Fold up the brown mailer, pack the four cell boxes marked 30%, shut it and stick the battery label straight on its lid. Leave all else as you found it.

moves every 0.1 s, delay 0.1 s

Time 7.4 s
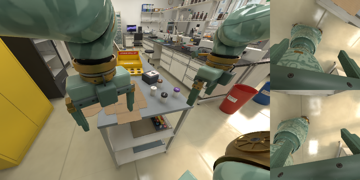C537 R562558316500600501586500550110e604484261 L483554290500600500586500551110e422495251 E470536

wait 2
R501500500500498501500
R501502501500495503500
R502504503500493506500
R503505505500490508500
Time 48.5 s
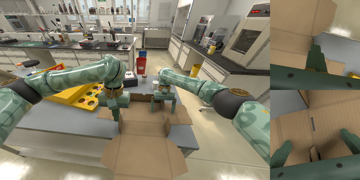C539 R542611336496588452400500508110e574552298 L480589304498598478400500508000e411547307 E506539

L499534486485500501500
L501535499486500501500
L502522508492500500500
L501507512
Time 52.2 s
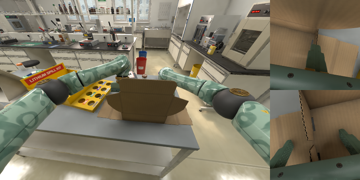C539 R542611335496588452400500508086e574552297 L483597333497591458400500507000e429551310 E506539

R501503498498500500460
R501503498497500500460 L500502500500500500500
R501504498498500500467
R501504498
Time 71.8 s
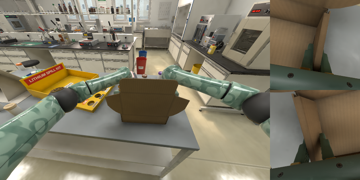C539 R542606337496599486400497505022e592550291 L484612332497586449400500506009e435560309 E506539

hold
R503499499
hold
R502499500
hold
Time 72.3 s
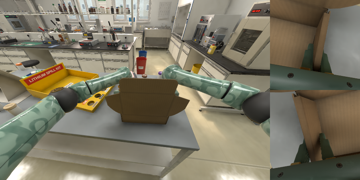C539 R542605336497599486400497506021e592550291 L484612332497586449400500506009e434560309 E506539

hold
R502500499
hold
hold
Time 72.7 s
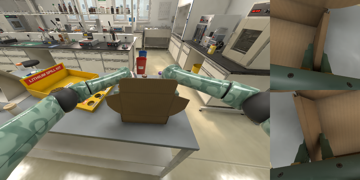C539 R542605336497599486400498505021e592550291 L484612332497586448400500506009e434560309 E506539

hold
R502499500
R502498500
R502498499500500498490
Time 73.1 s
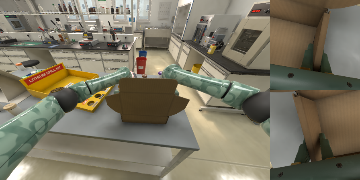C539 R542605336497599486400498505021e592550291 L484612332497586448400501506009e434560309 E506539

hold
hold
R501500500
hold
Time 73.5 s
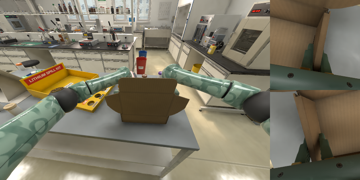C539 R542605336497599486400498506019e592549291 L484612332497586448400501506009e434560309 E506539

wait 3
R497502499501499498513 L499500499499500502500
R493504499501499498516 L500500499499500503500
R494507499500500497500
R499509499500500496500 L500500499499500501500
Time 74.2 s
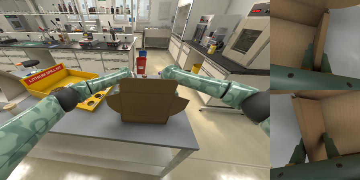C539 R540605336498599487400499505035e591550292 L484612332495586448400498506009e435559309 E506539

R501510499500499496500
R501509500500499497490
R502505500500500498490
R504502499500500499483
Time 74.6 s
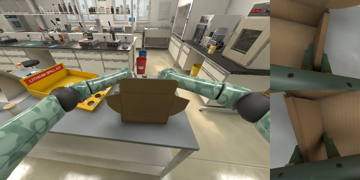C539 R540609336503599486400504504036e589551293 L484612332495586448400498506009e435559309 E506539

R505500499
R505499500500500500490
R505498500500500500465
R505499499500500500500
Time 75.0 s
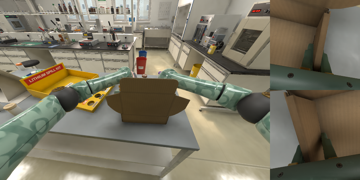C539 R542610336503599486400504504025e590551292 L484612332496586449400498506009e435559309 E506539

R504498500500500500500
R500500499500499500500
hold
hold
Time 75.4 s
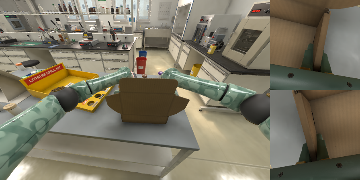C539 R543609336500599486400501505009e592552291 L484612332495586448400498506009e435559309 E506539

R498498499500499500510
R497497499500499501497
R498496500500500501491
R501497499499500500493
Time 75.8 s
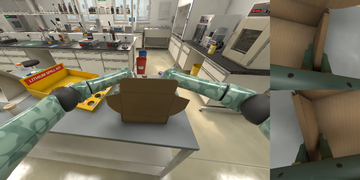C539 R542609336499599486400500505016e592552291 L484611332495585448400498506009e435559309 E506539

R499498495493499500500
R499498490486499501500 L501501498499500501510
R499498488482500501500 L501500497499500499500
R499499489481500501497 L501500495499500498500
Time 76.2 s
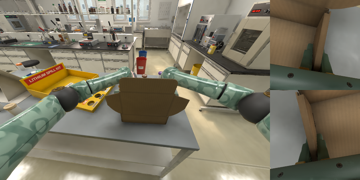C539 R543608334499597476400500505010e590551292 L484611332495585448400498506019e435559309 E506539

R500501489481500501500
R499504489482499501500
R500507493488499500500 L500503499500499500491
R500511496 L500506499
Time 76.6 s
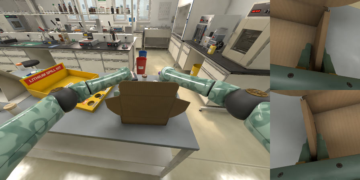C539 R542608330497587451400499506010e581551296 L484611331497585448400500506019e434560309 E506539

R500514497 L500508500499500500500
R500516497 L501509499
R500517497 L501509499
R500516497 L501509499
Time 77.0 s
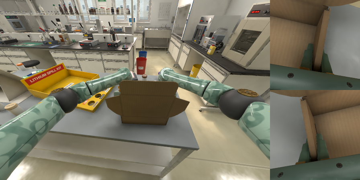C539 R542609331497586449400500506010e578552297 L484612332497586449400500506011e434561310 E506539

L501509499
hold
hold
hold
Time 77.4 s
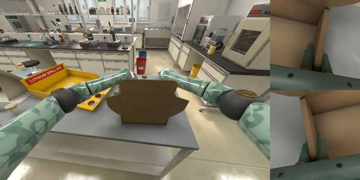C539 R543610331497586449400500505010e578552297 L484612332497586450400500506011e434561310 E506539

hold
hold
R499506494 L500501494
R497500491497499501500 L499494490497499500515
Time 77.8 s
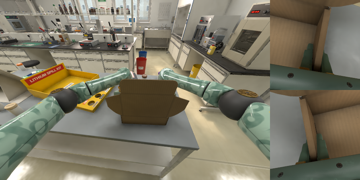C539 R543609331497586449400500505009e578552297 L484612332497586450400500506011e434561310 E506539

R497498491 L499494491
hold
hold
R500500499499500500497 L500496501500500500500
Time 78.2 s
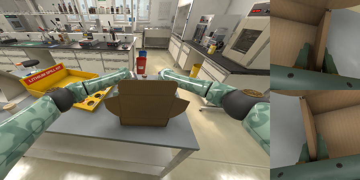C539 R542609327497585448400499505009e581551296 L483610329497585448400500505026e431560309 E506539

L500479509507500499500
L500461517515500499500
L496455520517500499500
L490457519515500500504
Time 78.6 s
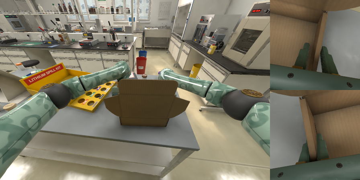C539 R542609327497585448400499505009e580551295 L483601333498591458400500505026e429554309 E506539

L476467514511500500500
L462477510506500500503
L454481508503500500500
R500500499 L451483507502500500503e464485487
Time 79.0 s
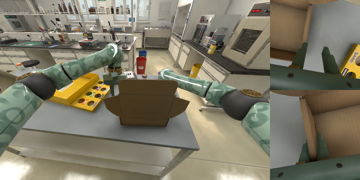C539 R541609327497585447400499505009e580551295 L473586340499597474400500504033e419544308 E506539

R500500495500503500500 L450484507502500500500e466482486
R499500491500507500500 L451484507502500500504e470483485
R498499487499512500500 L454484504502496500500
R496499483499516500500 L459485500502491500500
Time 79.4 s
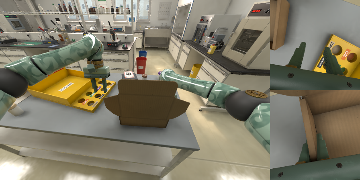C539 R541609325494585448400499510009e583552294 L451579343499597478400500504040e404537302 E506539

R495500482500517500500e526498490 L471490495501485500500
R494500482500518500500 L483493491500481501504
R493499482499518500500 L490494490500479501500
R492499483499518500500 L493495489500479500500
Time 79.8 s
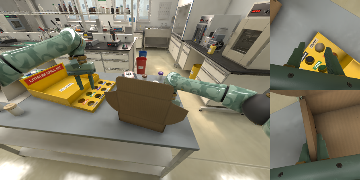C539 R539609318482585451406500535009e594551290 L438574342503598480401500483044e394534295 E506539

R491499484500518500500 L494497489499479500500
R490499485500518501500 L495497489499480500503
R489499486500518501500 L496496489500480500500
R488499487500518501500 L496496488500479500500
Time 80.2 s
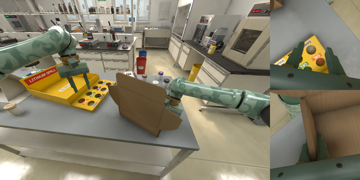C539 R535609311469585458419500559009e603552285 L435573337510598482412500453047e387532290 E506539

R487499488500517501500 L496497488500479500500
R487499489499517500500 L496497489500479500503
R487499490499517500500e509497493 L495497489499479499500
R486499491500518501500e509497493 L495496489499479499500
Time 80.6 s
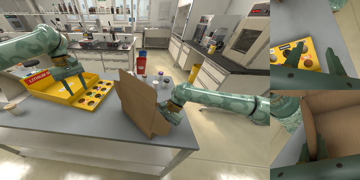C539 R529609306459585468439500579009e609553281 L433571332515598486432500427050e381532284 E506539

R486499493500518501500 L495496489500480500500
R486499494500517501500 L496497489500480500503
R485499495501517500500 L496497489499479500500
R485499496500517500500 L495497489499479500500
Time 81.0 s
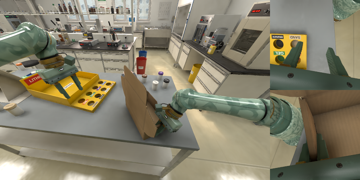C539 R523609303451585480462500593009e612552279 L431570328519598492458500409053e376531277 E506539

R485499497500517500500 L494496490500480500500
R485500498500517500500 L495497490500480500504
R485499499500517501500 L495497489500479500500
R486499500500516501500 L495496489500479500500
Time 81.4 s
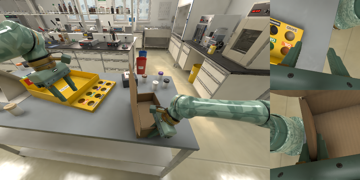C539 R516609302448585494489500599009e611551279 L429568323520598498489500401057e372532271 E506539

R489499501500513500500 L495496489499480500500
R492499501500509500517 L494497489499479500503
R496499501500505501500e498496502 L494497490500479500500
R501497500500501499500e500494501 L495496490500479500500
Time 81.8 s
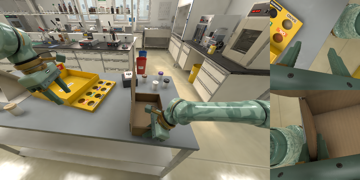C539 R511609303447585505509500600024e609550281 L427567319520598504522500402060e369533264 E506539

R508484499500500493500e498480503 L495496489500479500500
R514470499499500488500e495464505 L494497489500480500503
R517463498499500486500 L493497489500480500500
R517461498499500486500 L494497489499479500500
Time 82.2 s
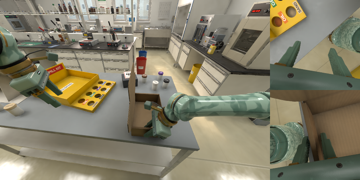C539 R514602303455589505511500599026e607541283 L424565314518598511552500415063e366534258 E506539

R515458499499500488500 L495496489499479500500
R512457500498502490505 L494497489500479500503
R509463501498513494500 L494497489500479500500
R508471503499524497506 L494497489500479500500
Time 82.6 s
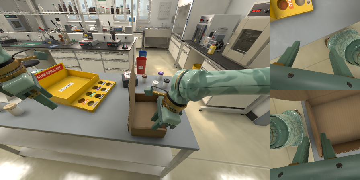C539 R521584302471596504512499599030e605523281 L421564310513598516576500436066e365535254 E506539

R509481504499529499500 L494496489500479500500
R509489504499531499504 L494496489500480500504
R509492504499532499500 L494497489499479499500
R508493503499531499505 L494497490499481499500
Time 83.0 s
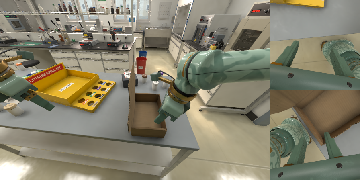C539 R524575304477596513552500586040e605512277 L419563305507598520593500463070e364537251 E506539

R508493503499531499500 L496498493500488500500
R509493503499531498505e488474491
R510493503499532499500
R509493503500532499505
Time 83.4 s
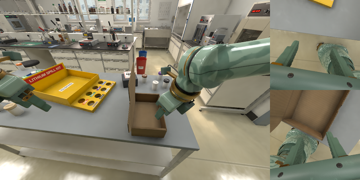C539 R528572305487597521585500552050e601501273 L417562302504598521598500481070e363537249 E506539

R509493502499531499500
R509493502499531499505
R509493502499531500500e488486494
R509493502499532500505e492492497
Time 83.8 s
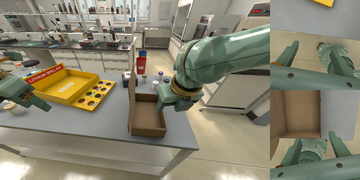C539 R532569306499597523600500506060e595492269 L417562302504598520598500481070e363537249 E506539

R509493502499531500500e494497500
R509493502499531500505e495497500
R509493501499532500500e495498501
R508494500500529500500e495498501
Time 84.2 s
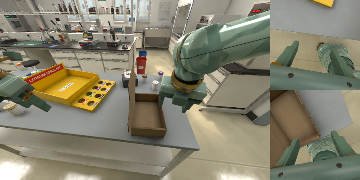C539 R536566307509598519591500459070e593489268 L417562302504598520598500481070e363537249 E506539

R504496500500518500500e496498500
hold
hold
hold
